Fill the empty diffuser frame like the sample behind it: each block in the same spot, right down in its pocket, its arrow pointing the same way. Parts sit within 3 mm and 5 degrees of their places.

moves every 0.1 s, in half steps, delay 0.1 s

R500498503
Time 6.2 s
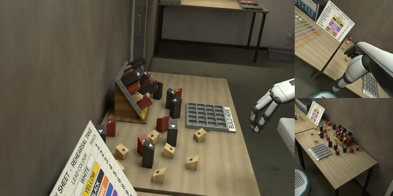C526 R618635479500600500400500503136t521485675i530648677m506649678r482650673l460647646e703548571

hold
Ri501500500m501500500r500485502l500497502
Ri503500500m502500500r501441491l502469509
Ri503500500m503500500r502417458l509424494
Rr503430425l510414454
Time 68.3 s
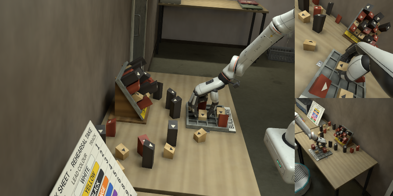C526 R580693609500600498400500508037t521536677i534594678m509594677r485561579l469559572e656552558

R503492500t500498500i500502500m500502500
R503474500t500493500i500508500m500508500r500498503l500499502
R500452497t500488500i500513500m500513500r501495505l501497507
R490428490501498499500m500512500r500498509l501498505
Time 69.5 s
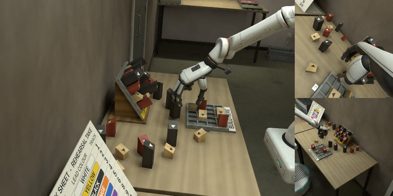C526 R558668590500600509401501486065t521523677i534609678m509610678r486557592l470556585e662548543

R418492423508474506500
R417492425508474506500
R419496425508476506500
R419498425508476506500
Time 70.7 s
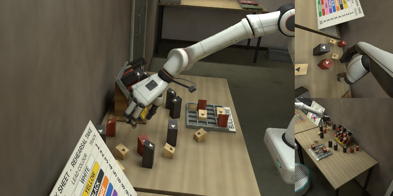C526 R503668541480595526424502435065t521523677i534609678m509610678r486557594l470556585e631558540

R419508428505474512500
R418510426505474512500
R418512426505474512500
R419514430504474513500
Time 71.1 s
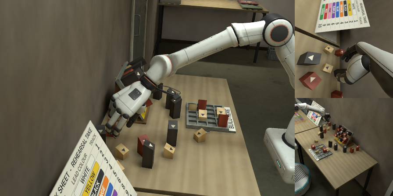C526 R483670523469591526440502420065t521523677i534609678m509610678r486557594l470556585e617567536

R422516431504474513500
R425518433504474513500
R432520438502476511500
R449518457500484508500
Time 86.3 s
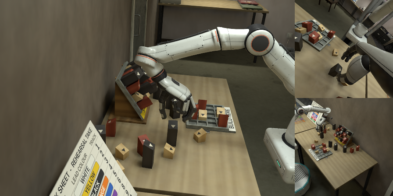C526 R539670556499600500600501497065t521523676i534610678m509610678r486557594l470555584e606578542

R499526501499494499500t500505500i500494500m500495500
R499540501i500494500m500495500
R500546500t500504500i500494500m500495500
R503540500t500504500i500494500m500495500
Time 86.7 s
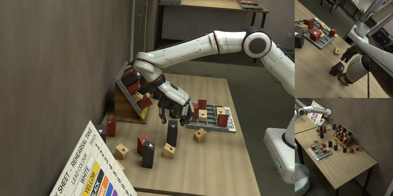C526 R539677556500600500600500500055t521527676i534604678m509605678r486557594l470555584e604580542

R503524500500498503500i500494500m500495500
R503510500t500504500i500494500m500495500
Rt500504500i500494500m500495500
R501498501500500500500t500504500i500494500m500495500
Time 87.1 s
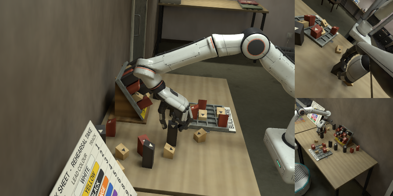C526 R539682556500600500600500500046t521531677i534597678m509599678r486557594l470555584e603581542

Rt500504500i500493500m500495500
R501498501t500499500i500498499m500495500
Rt500499500m500495500
Rm500495500
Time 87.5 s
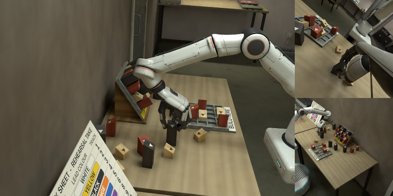C526 R539682556500600500600500500038t521532677i534592678m509592678r486557594l470555584e603582542

Rt501509499i499495500m500498499r500500499
R503496500t502524494i498489497m500493496r500501496l501501497
R503482503t503537489i497483495m499487493r500500496l501501496
R507466507t503538488i497481494m499484493r500500496
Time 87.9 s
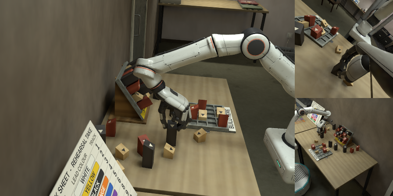C526 R539682556500600500600500500035t521534677i534591678m509591678r486557593l470556583e603582542

R522448529500502500500i497480493m499483493r500500496l501501497
R536442551500504500500r500500496l501501497
R548442567500506500500r500501496l500501497
R552448574r500501496l500501497
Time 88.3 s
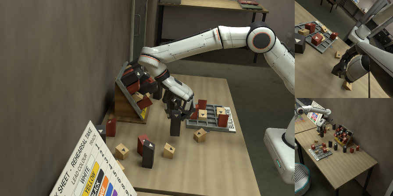C526 R544671563499600500600501499034t520536676i533590678m509591677r486557587l470557578e608576544

R554454576500504497500
R555458577500506497500r500501496l500501497
R558462580501506499500
R556464581501506499500r500501497l500501497
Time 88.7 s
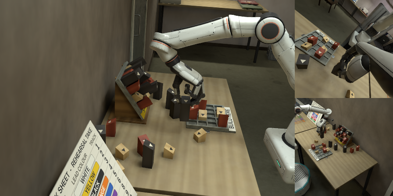C526 R553662578499600499600501496034t520536676i533590678m509591677r486558583l469559575e617568550

R555472577500506497500
R551480570r499502498
R539494551503504497500
R523504531
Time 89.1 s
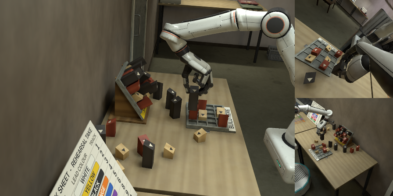C526 R564656594499600498600501492034t520536676i533590678m509591677r486559580l469560572e624564555

R511506512
hold
R503498500
hold
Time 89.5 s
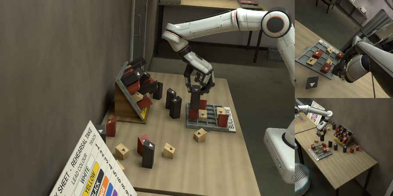C526 R567657599500600500600500491034t520536676i533590678m509591677r486560580l469560572e625564556

hold
hold
R506500497501502501500
R510506496506502503500
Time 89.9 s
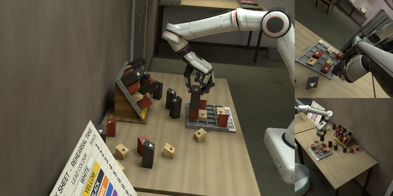C526 R567657599500600500600500491034t520536676i533590678m509591677r486560580l469560572e625564556

R509520497508502503500
R506542497
R503560500
R503566500
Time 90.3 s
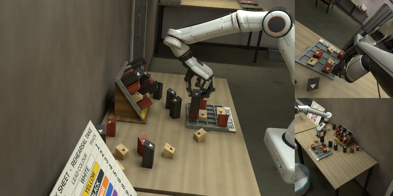C526 R568662599498600504599502489034t520536676i533590678m509591677r486560580l469560572e626564555

R501554499
R501534499
R503516500
R503508500
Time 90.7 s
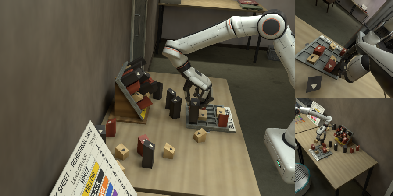C526 R568675599499600504599502489034t520536676i533590678m509591677r486560580l469560572e622566557

R503506500
R501504499500502500500
R501504499
R503504500
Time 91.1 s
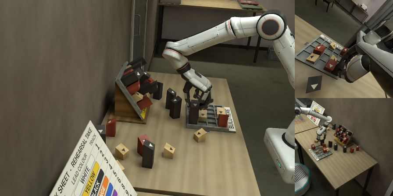C526 R568676598499600504599502489034t520536676i533590678m509591677r486560580l469560572e622567557

R503506500
R503506500
R501506499
R501506499
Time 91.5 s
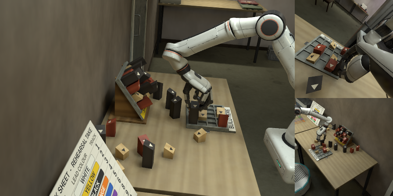C526 R568678599499600504599502489034t520536676i533590678m509591677r486560580l469560572e621567558

R501508499
R503508500
R503508500
R503508500
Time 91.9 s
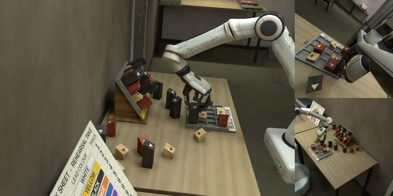C526 R568680599499600504599502489033t520536676i533590678m509591677r486560580l469560572e620568558

hold
hold
R500502500t502519495i499490497m500491497
Rt500501500i500499500m500499500
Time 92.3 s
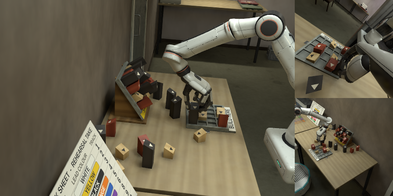C526 R568680598498600504599502488033t520536676i533590678m509591677r486560580l469560572e621568558

R500504500t500499500i500501500m500501500
Rt500499500i500502500m500502500
R500500500t500499500i500502500m500502500
R500492500t500498500i500502500m500502500
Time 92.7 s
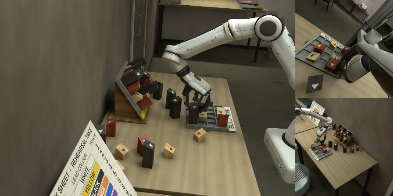C526 R568680599499600504599502489038t520533676i533592678m509593678r486560580l469560572e620568558

R500474500t501492500i500511500m500510500r500500504l501498504
R501456499t501488500i500515500m500515500r500498505l500498504
R500438494499498501500t501492500i500513500r501496506l501497508
R496430490500492500500r500498507l500499505
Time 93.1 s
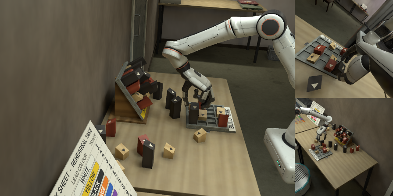C526 R567675599498600504599502489055t521526676i533603678m509603678r486559583l469558575e622567557

R487446471499482499500r500499506l500500504
R478468452499472499500r500501505l500500502
R472488444500466497500t500501500r500500503l501500502
R471496439501464499500r500500503l501500502
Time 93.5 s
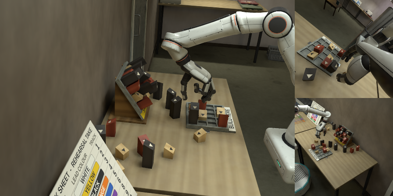C526 R564664591498600503600502505065t521523676i533609678m509609678r486557591l469557581e625563553

R473504441500464500500l501500502
R473506441497464500500
R471510442499464499500l500499501
R471512442500466500500l500499501
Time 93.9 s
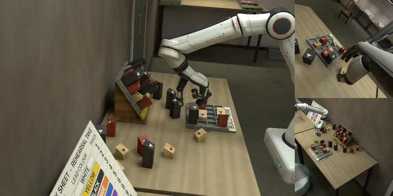C526 R557665578498600502595501532064t521523676i533609678m509609678r486557594l470556584e624563545

R473516441499466501500
R473516441499464501500
R473516441497464500500
R473518441499464499500
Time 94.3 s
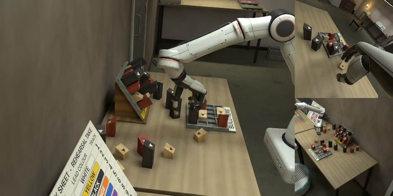C526 R551669565499600501583501556064t521523676i533609678m509609678r486557594l469555584e623563538

R471520442500464500500
R471520442499464501500
R473522441499464501500
R472524444499466501500
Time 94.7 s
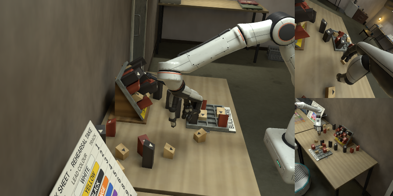C526 R544673552500600500565500576064t521523676i533609678m509609678r486557594l469555584e621564532

R471526442499466501500
R471526442499464501500
R474528445500466500500
R478530452500470500500
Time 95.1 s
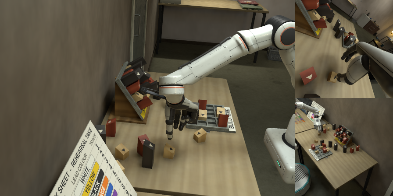C526 R538680539500600501542499591064t521523676i533609678m509609678r486557594l469555584e619566525

R483526467499478501500
R491520481499488501500
R496510493499494501500
hold
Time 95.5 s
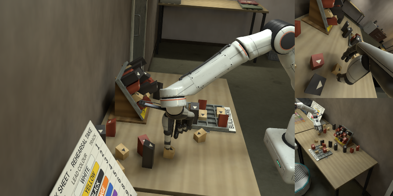C526 R535685533501600501530499595064t521523676i533609678m509609678r486557594l469555584e617569521

hold
hold
hold
hold
